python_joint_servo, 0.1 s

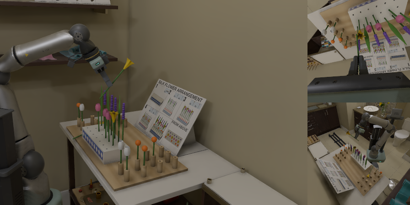R joints 90 -24 15 92 14 83 -15, 199 -284 355, 26 -42 -87, 85 52 0, 3. Torso joints 320. Camera -920 -733 670, 93 21 -31, 24 -97 4
arm.servo_j([1.577, -0.412, 0.261, 1.597, 0.247, 1.442, -0.260])
arm.gripper.move(0.003)
torso.move(0.320)

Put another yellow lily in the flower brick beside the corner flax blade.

arm.servo_j([1.576, -0.579, 0.305, 1.735, 0.301, 1.321, -0.185])
arm.gripper.move(0.000)
